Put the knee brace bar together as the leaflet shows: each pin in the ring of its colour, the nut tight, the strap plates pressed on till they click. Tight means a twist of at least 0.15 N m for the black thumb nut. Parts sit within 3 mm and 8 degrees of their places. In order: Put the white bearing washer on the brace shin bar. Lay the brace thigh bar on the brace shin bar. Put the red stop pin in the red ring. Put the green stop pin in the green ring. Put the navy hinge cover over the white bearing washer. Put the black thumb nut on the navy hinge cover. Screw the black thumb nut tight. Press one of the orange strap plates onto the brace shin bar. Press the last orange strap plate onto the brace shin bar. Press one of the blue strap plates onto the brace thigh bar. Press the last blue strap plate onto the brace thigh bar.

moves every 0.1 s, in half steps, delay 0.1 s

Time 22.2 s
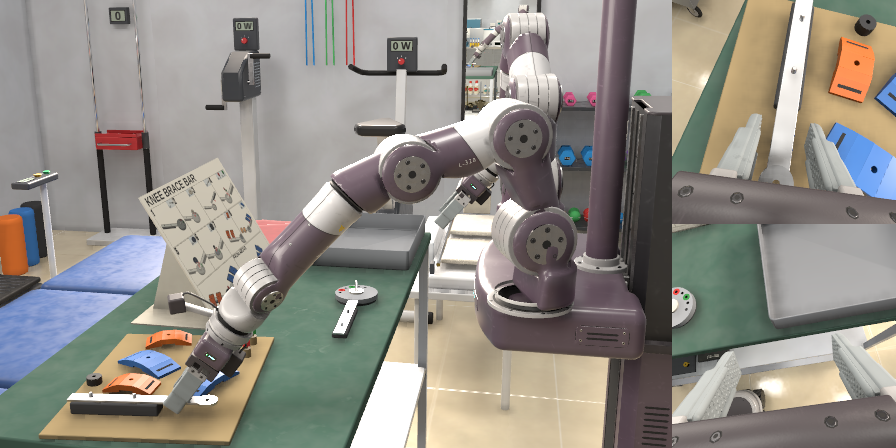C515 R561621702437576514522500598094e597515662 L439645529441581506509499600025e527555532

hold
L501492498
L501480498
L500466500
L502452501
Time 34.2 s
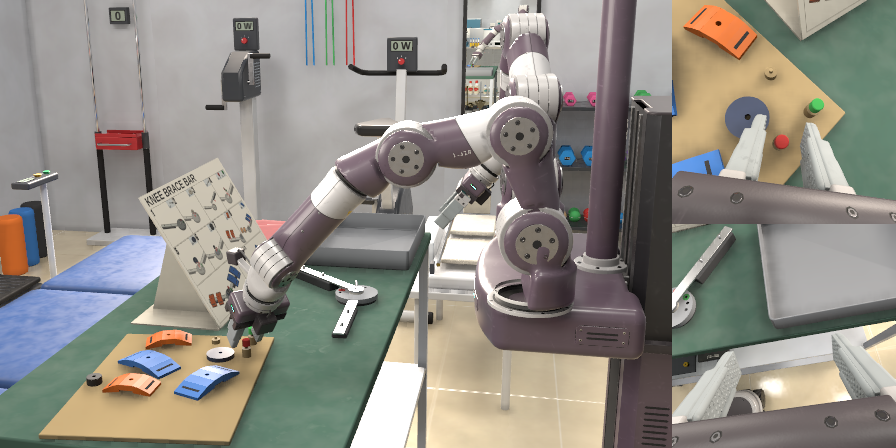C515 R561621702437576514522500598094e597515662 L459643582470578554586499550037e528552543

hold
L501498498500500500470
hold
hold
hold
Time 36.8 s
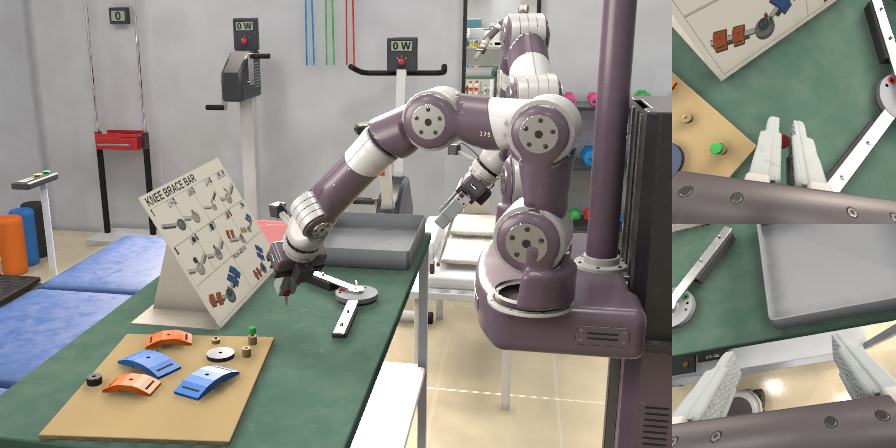C515 R561621702437577514522500598094e597515662 L478630610474578557590500543012e540540553

Re499500502 L563500591501510498500e522504536
L563502591503510499500
L563502591503508499500
L561504590502508501500
L559508587502508501500
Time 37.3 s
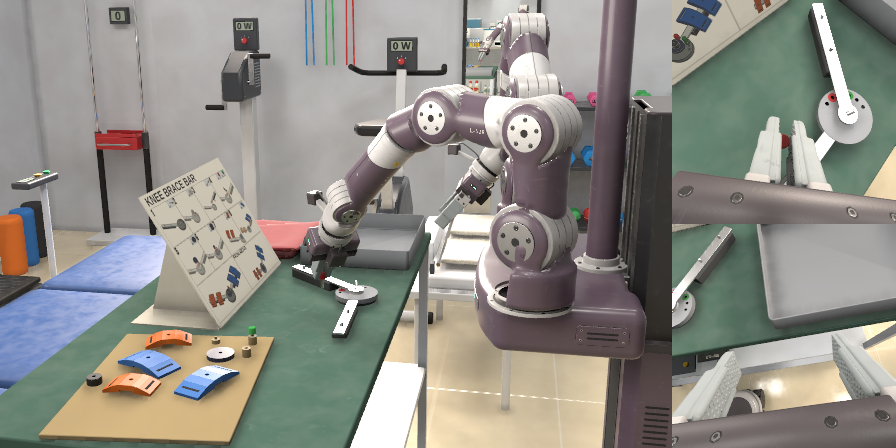C515 R561621702437576514522500598094e597515662 L494631635478578558593500536012e545541563

L550508573503508499500
L539506556503506499500
L526504536502504501500
L518502523502502501500
L510500512
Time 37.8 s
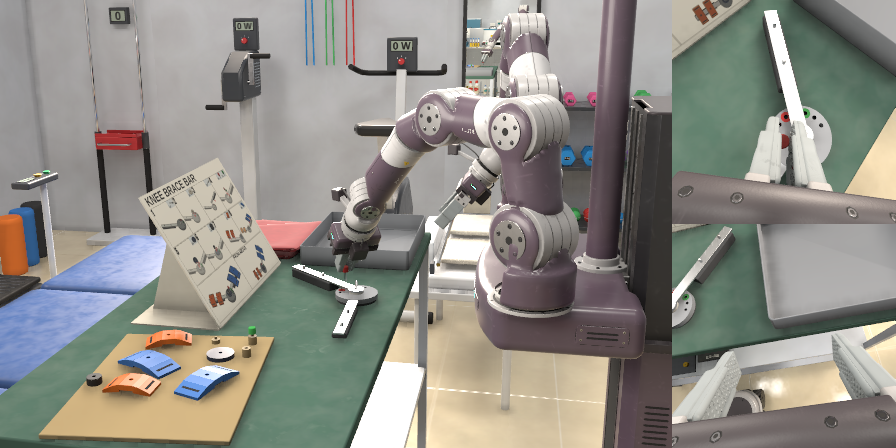C515 R561621702437576514522500598094e597515662 L505633651480578559595500531012e548543573

L504498505
hold
hold
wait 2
L494502511
L490504524498500499500
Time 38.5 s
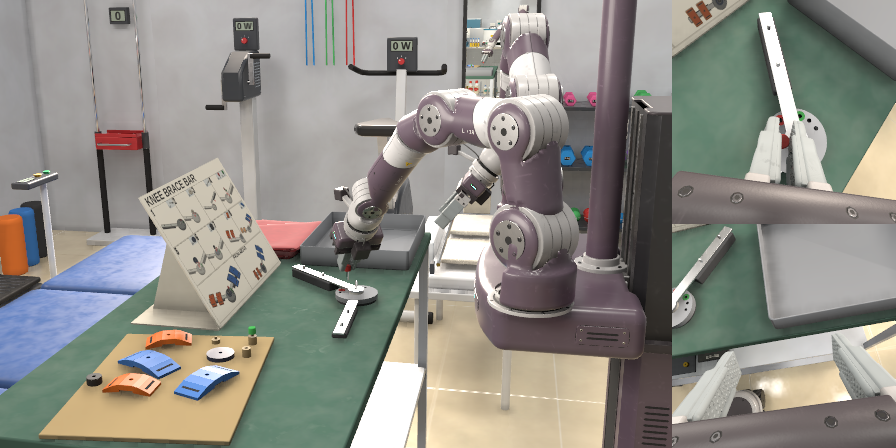C515 R561621702437576514522500598094e597515662 L506633652480578560595500531012e548543574

L489508535
L486512540498500499500
L491518527
L496524507
L501522498
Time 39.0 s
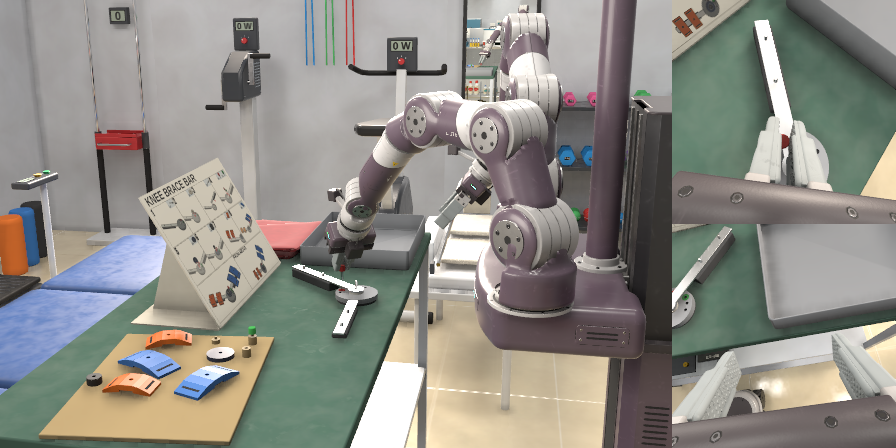C515 R561621702437576514522500598094e597515662 L503636661482579558595500531012e543546583

L502516496
L501512498
L501510498
L501510498
L501508498
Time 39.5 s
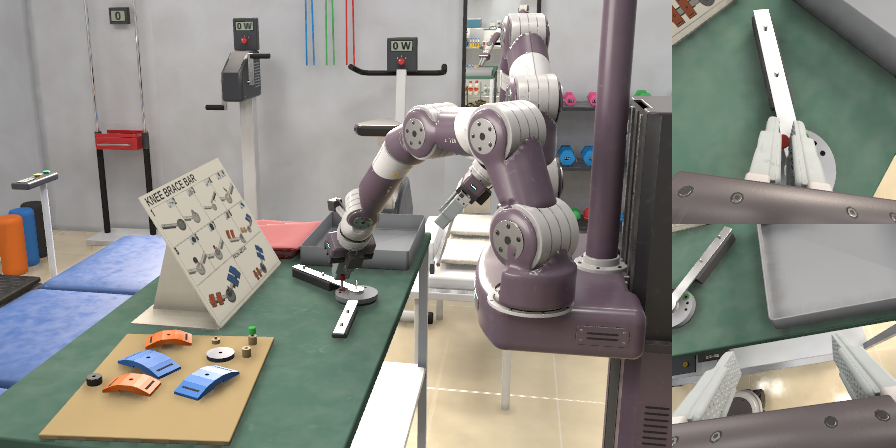C515 R561621702437576514522500598094e597515662 L503641661481579559595500531012e543550583

L499506497
hold
L501500498
hold
hold
L501502498
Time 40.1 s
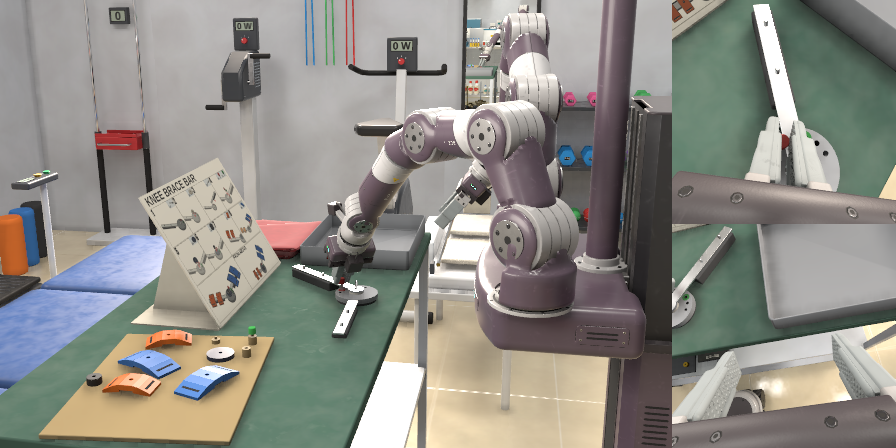C515 R561621702437576514522500598094e597515662 L503643661481579559595500531012e543552584

L501504498
hold
L501500498500500500514
L501500498500500500510
hold
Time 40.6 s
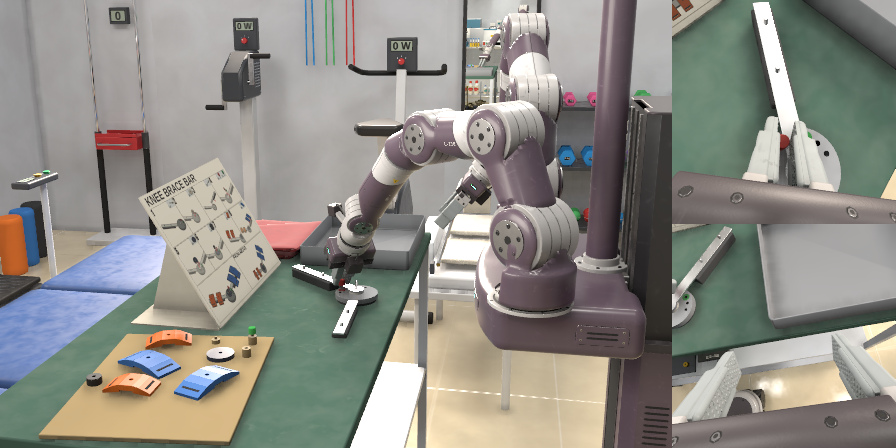C515 R561621702437576514522500598094e597515662 L503644661481579559595500531027e543552584

hold
L502496496
L502484496
L498472495
L490458484503498499500
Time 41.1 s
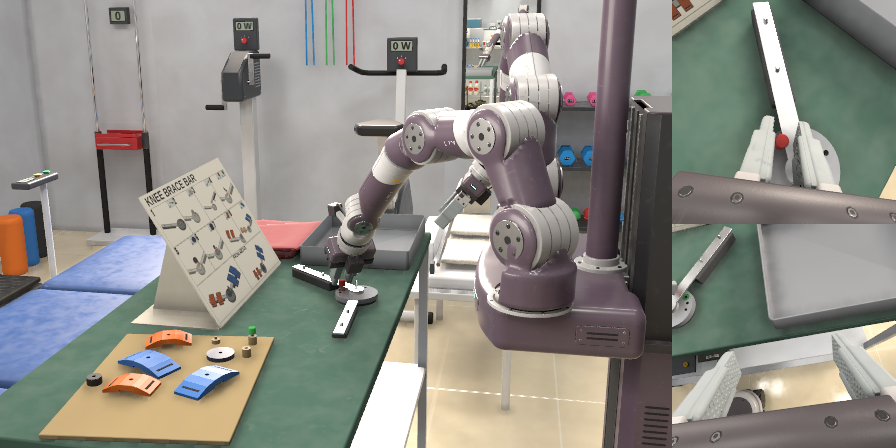C515 R561621702437576514522500598094e597515662 L503643661481579559595500531022e543552584

L481452468
L468460441502496501500
L454474420502492501515
L448484410504492502500
L447488407504492502500
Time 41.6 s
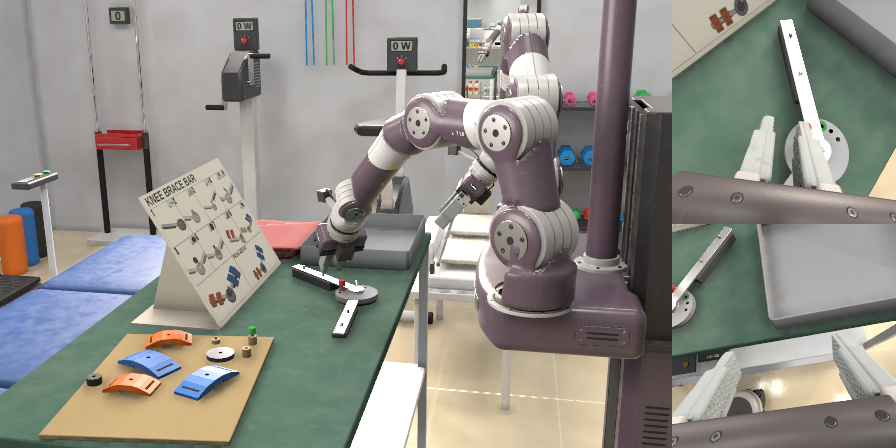C515 R561621702437576514522500598094e597515662 L494633647478577560594499535037e543544571

L445490406502492501500
L445494406501492503500
L445496406503490504500
Re499500502 L445496406504490502500e494510454
L445498406502492501500
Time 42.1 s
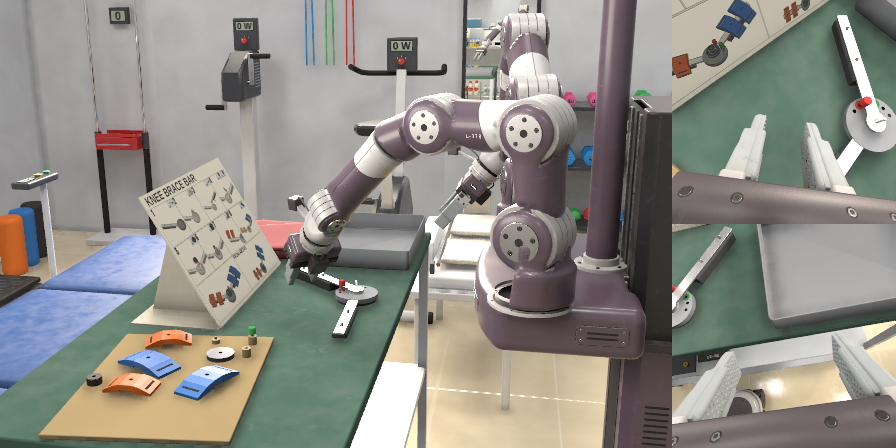C515 R561621702437576514522500598094e597515662 L481631625473575561591500541037e542544560

L445500406501492503500
L446504409501490503500e476498467
L449504415502492501500e475504469
L458506429502494501500e481508472
L470506444501494503500
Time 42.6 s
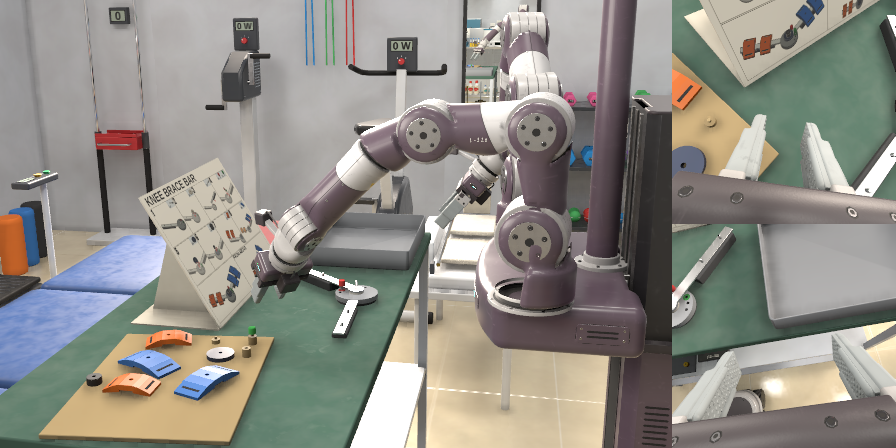C515 R561621702437576514522500598094e597514663 L467631602468573560588500548037e537545550

L479502462
L488502476500496500500
L493500487
L498498495
hold
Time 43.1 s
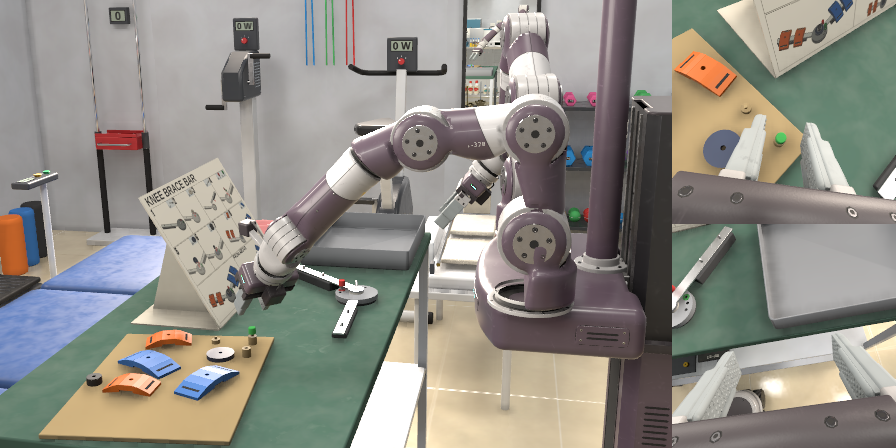C515 R561621702437576514522500598094e597515662 L462632593465572560586500551037e534547546

hold
hold
L498512504
L496526512500502500500
L497538514501502498500
L497542510
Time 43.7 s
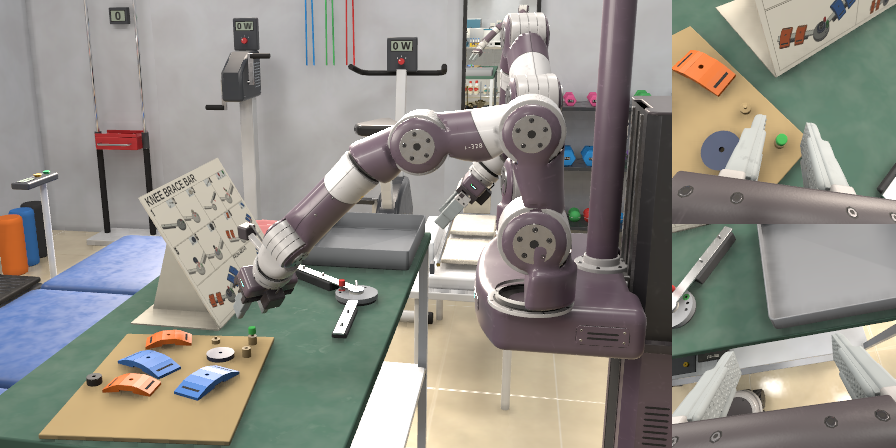C515 R561621702437576514522500598094e597515662 L461635594466572560586500550037e533549547

L498536504
L500524500500500500500
L501512498
L501504498
hold
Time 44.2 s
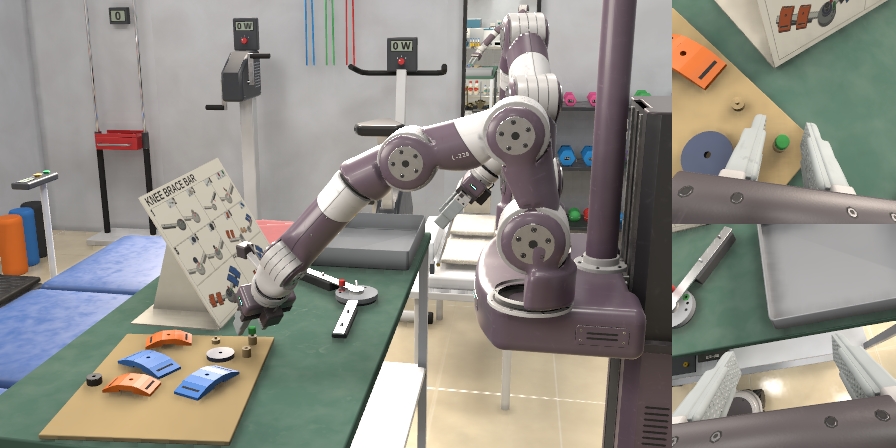C515 R561621702437576514522500598094e597515662 L461643596467573560587499550037e530555548

hold
L501498498500500500470
hold
hold
hold
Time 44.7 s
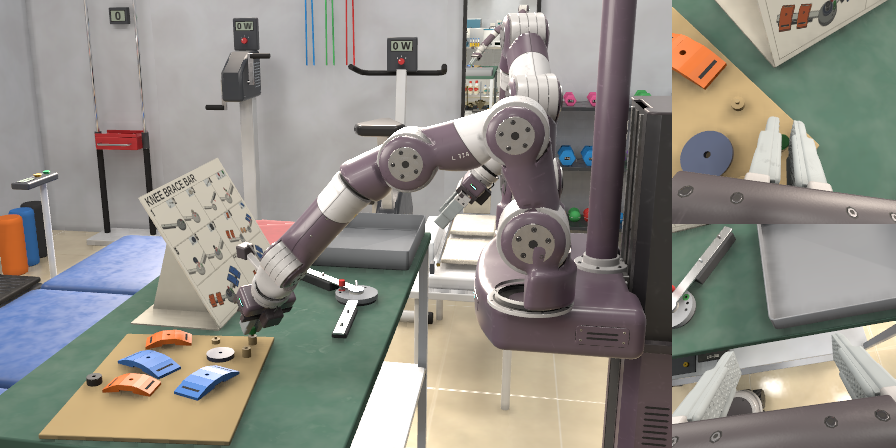C515 R561621702437576514522500598094e597515662 L461643596467573560587499550012e530555548

L501496498
L501486498
L501472498
L501458498
L504452497
L504458497
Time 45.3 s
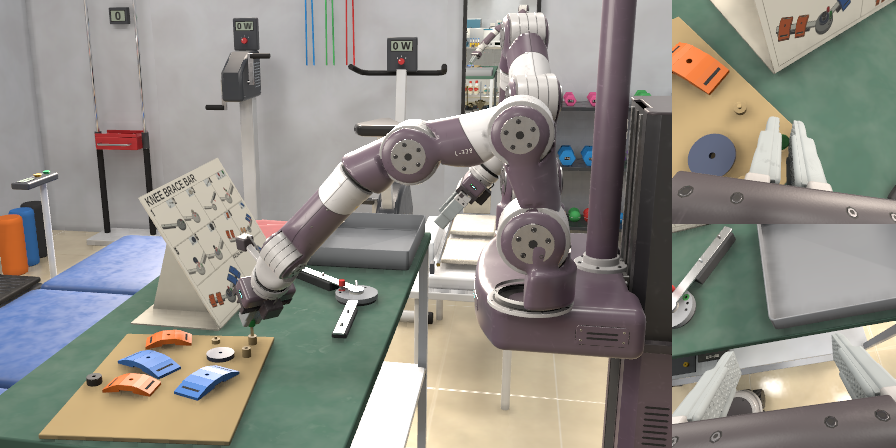C515 R561621702437576514522500598094e597515662 L460638595466572560587499550012e531551548

L501470498
L500482500
hold
hold
L501498498
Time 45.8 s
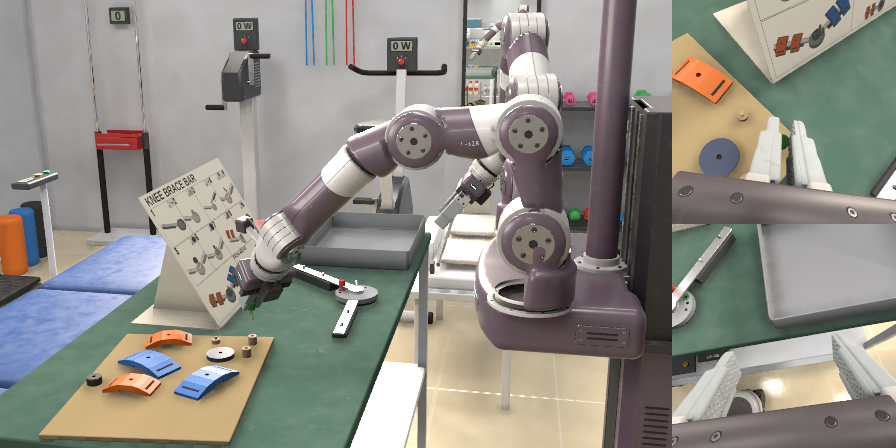C515 R561621702437576514522500598094e597515662 L461631595467573560587499550012e533546547

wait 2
L509496509500504500500
L519494524500510500500
L535492545500518500500
L549490566502526501500
L559490578502532501500
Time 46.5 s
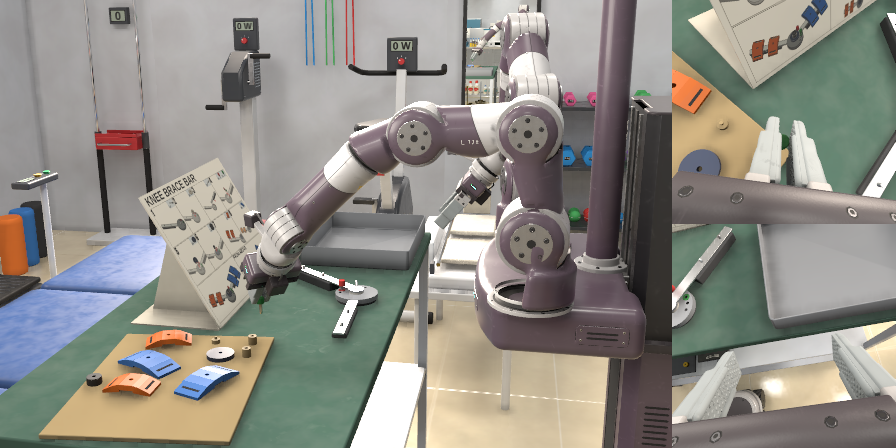C515 R561621702437576514522500598094e597515662 L466630603472573563591499541012e533546549

L563492582500534500500
L563494582500534500500
Re499500502 L565498583502536501500e506512532
L565498583502536501500
L565500583502534501500
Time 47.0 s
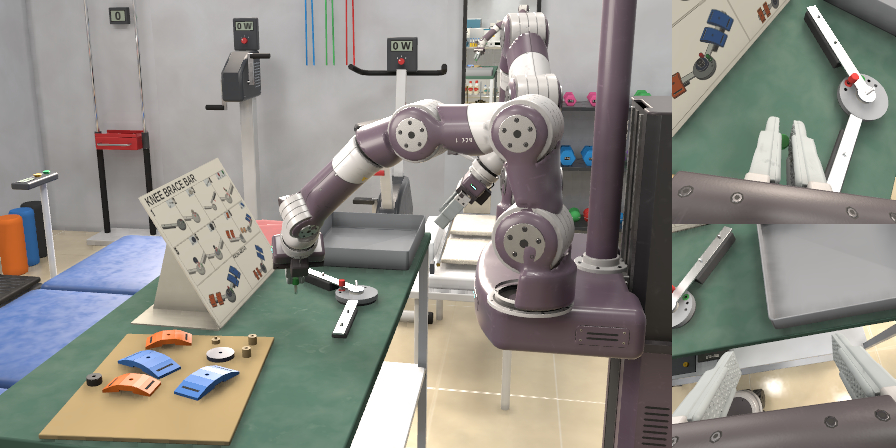C515 R561621702437577514522500598094e597515662 L482629625493573568599500511012e535546558

L563502582503534499500
L564504580503534499500
L562506577502534501500
L558510571502532501500
L548510556503524499500
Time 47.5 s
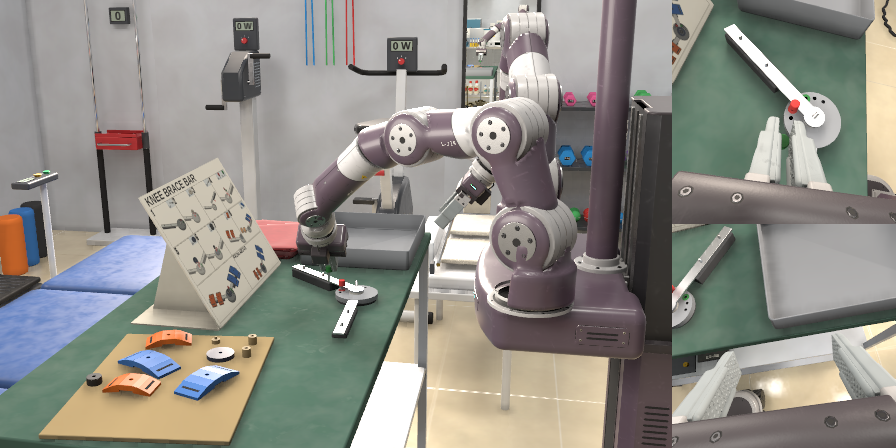C515 R561621702437576514522500598094e597514662 L499631647514573567598500480012e535550570

L535506541503518499500
L525502526502512501500
L516502517502508501500
L507500508
L504498502500502500500
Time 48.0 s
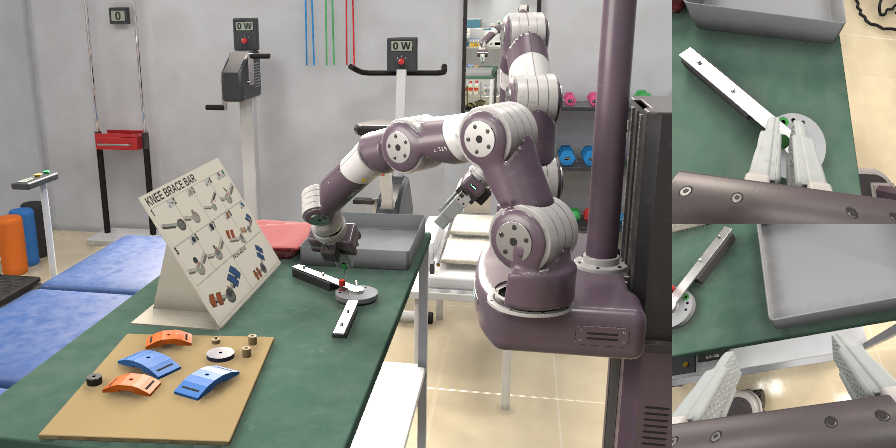C515 R561621702437576514522500598094e597514662 L506633656523572566594500467012e534554577

hold
hold
L506502510
L512504524498500499500
L517506536
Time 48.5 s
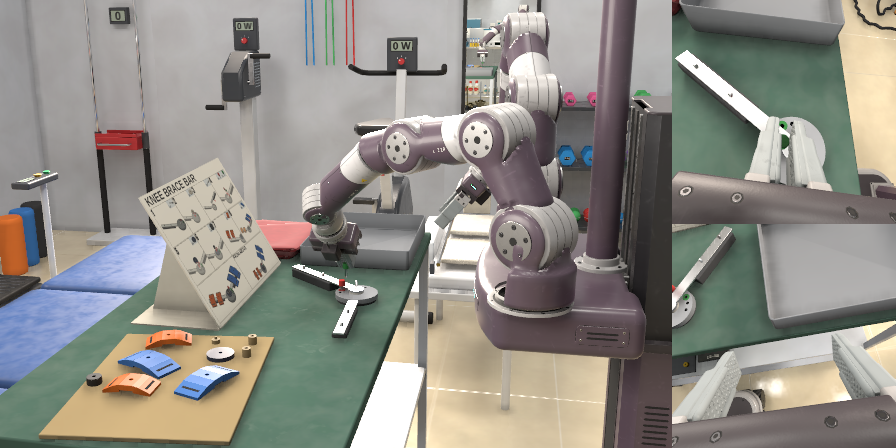C515 R561621702437576514522500598094e597514662 L507633658524572565594500466012e534555578

L520508540498500499500
L513516527
L504524509
L501522498
L502518496
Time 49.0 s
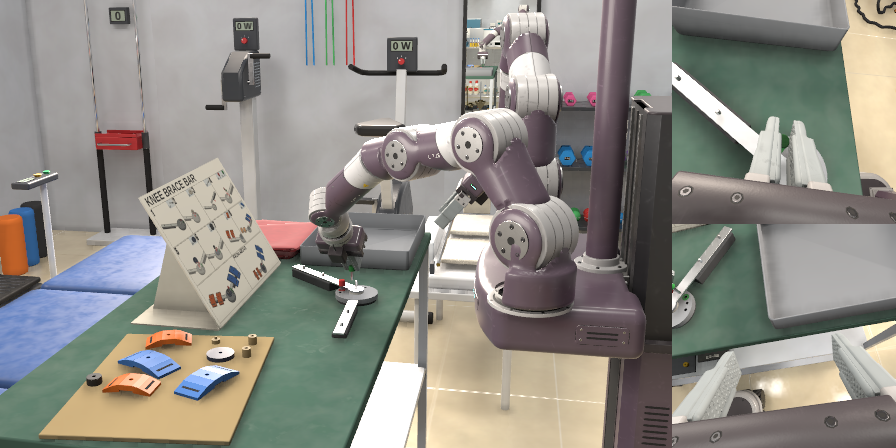C515 R561621702437576514522500598094e597514662 L510638666524573564594498466012e534559584

L501512498
Re498500504 L501510498e503514499
L501510498
L501508498
L501504498
